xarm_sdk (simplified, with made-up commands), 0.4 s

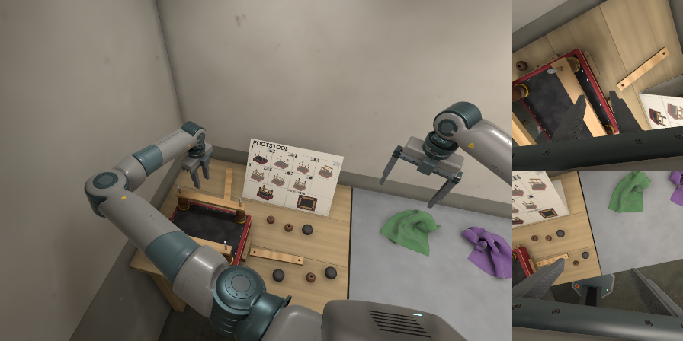R 603 31 516, 0 0 -100, 0 -100 0, 128. L 426 699 242, 0 -1 -100, 100 6 0, 47. Base. Camera -55 121 1176, 54 35 -76, 57 -82 3
right.set_servo_cartesian([603.3, 31.3, 515.6, 179.9, 0.1, 0.0])
right.set_gripper_position(850)
left.set_servo_cartesian([426.1, 698.8, 242.2, -179.8, 0.3, 93.7])
left.set_gripper_position(310)
base.move(0.0, 0.0, 0.0)

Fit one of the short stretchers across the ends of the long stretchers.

right.set_servo_cartesian([602.6, 31.2, 516.0, 179.9, 0.2, 0.0])
left.set_servo_cartesian([483.3, 702.4, 173.2, -180.2, -0.1, 73.4])
left.set_gripper_position(320)
base.move(0.2, -0.1, 0.0)
